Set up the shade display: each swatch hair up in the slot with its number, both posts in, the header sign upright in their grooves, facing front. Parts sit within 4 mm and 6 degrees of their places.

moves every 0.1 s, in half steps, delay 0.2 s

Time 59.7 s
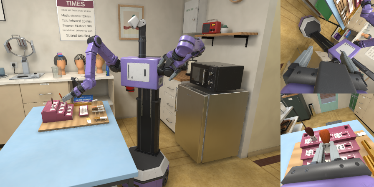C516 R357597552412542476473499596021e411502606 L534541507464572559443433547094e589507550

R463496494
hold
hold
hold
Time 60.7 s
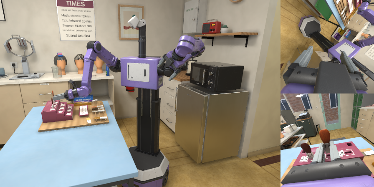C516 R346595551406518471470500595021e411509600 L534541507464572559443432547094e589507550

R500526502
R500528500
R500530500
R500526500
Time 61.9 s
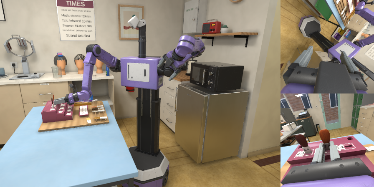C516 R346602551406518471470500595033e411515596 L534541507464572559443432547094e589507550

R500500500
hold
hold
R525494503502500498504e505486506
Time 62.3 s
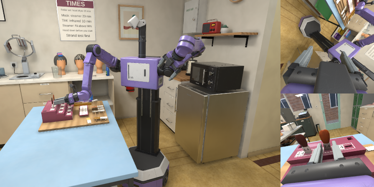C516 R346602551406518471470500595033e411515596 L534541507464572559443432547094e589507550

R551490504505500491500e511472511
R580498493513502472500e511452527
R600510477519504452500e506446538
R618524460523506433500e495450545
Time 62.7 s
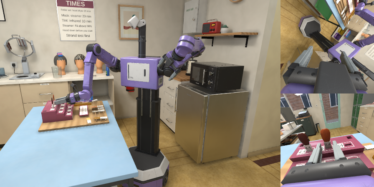C516 R351601551407522471470499595037e412511597 L533541507464572559443432547094e589507550

R633532451522506423500e485460544
R645534445519504417500e476474541
R653532445515504416500e466490536
R657526446510504414500e457504531
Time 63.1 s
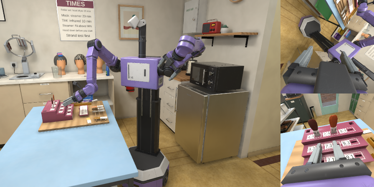C516 R369605546419555479473498596037e411505603 L534541507464572559443432547094e589507550

R659520448508504413500e452518523
R661516450510506412500e451530514
R662512452510506414500e454544501
R664510455514508414500e460554488
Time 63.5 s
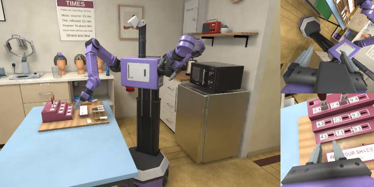C516 R393609538449585485476503597037e405506607 L534541507464572559443432547094e589507550

R666506457517510416500e467564478
R663504462519514417500
R653504465520514423500
R624508472517512438500
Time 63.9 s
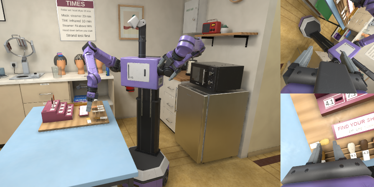C516 R417610532488599494482504598037e400514604 L534541507464572559443433547094e589507550

R590512480511508456500
R553512488
R528508495503502488500
R512504499501502494500
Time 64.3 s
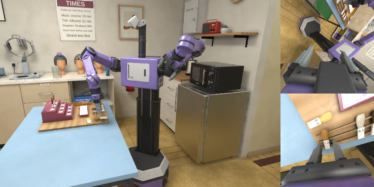C516 R433612528515599502488500599037e400522599 L534542507464572559443432547094e589507550

hold
hold
hold
hold
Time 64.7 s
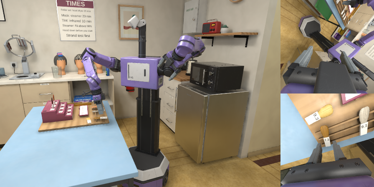C516 R435612528518598502489500599037e400523599 L534541507464572559443432547094e589507550

R500512500
R500524500500498500500
R500538500
R500544500
R500544500
R500536500
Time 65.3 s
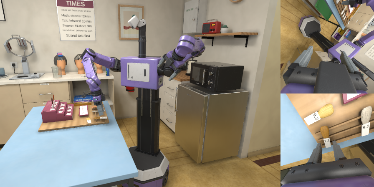C516 R435616528518598502488500599037e400525598 L534541507464572559443432547094e589507550

R500526500
hold
hold
hold
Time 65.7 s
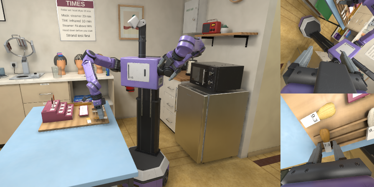C516 R435621528518598502488500599037e400527596 L534541507464572559443432547094e589507550

hold
R500500502500500500463
hold
hold
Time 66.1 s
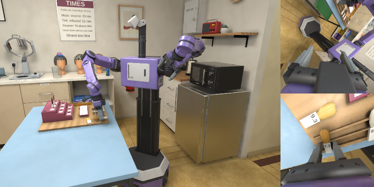C516 R435622528518598502488500599036e400528596 L534541507464572559443432547094e589507550

hold
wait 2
R484474502497496506500
R462452506493492513500e487466528
R423438515485484530500e481442546
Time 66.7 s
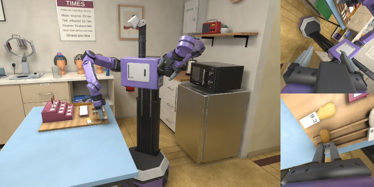C516 R435622528518598502488500599021e400527596 L534541507464572559443432547094e589507550

R386440525477478545500e477430563
R357450534472474559500e482422568
R341460540472474570500e490422570
R340466542474478575500e505424558
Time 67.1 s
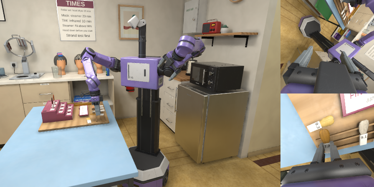C516 R424614530503600495480506598021e397518604 L534542507464572559443432547094e589507550

R344468544477480579500e519430546
R350468545479484583500e531436529
R354470547481488585500e540446514
R359468548481492585500e544458497
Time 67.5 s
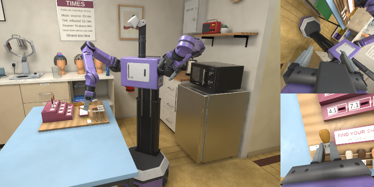C516 R400608536468593480466509594021e398507613 L534541507464572559443432547094e589507550

R363468552481498585500e546474481
R369468553479504585500e545490467
R376468556477508583500e541508451
R389468555475514579500e539528435
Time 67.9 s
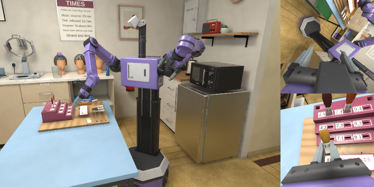C516 R379604543434569470460501592021e404502612 L534541507464572559443432547094e589507550

R403472551472516574500e536542427
R428484542477514561500e530550430
R451496532481510544500
R474502519489504527500
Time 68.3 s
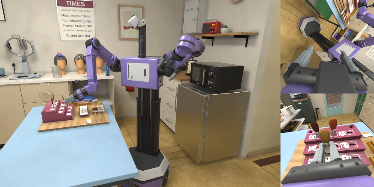C516 R362600551411534469467499594021e409507603 L534541507464572559443433547094e589507550

hold
hold
hold
hold
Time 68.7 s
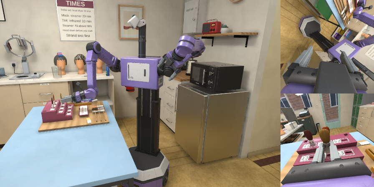C516 R357600554406518470470500595021e411511598 L534541507464572559443432547094e589507550

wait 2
R500508500500502500500
R500518502
R500524502
R500528500498502500500
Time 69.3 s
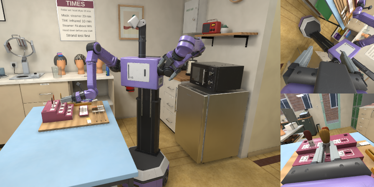C516 R357600554406518471470500595021e411512598 L534541507464572559443432547094e589507550

R500528500
R500528500
R500526500
R498524500
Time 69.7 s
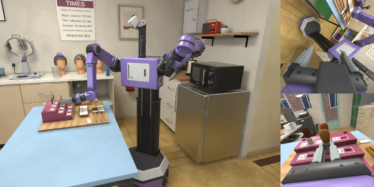C516 R357604554406517471471500596021e411515595 L534541507464572559443432547094e589507550

hold
hold
hold
hold
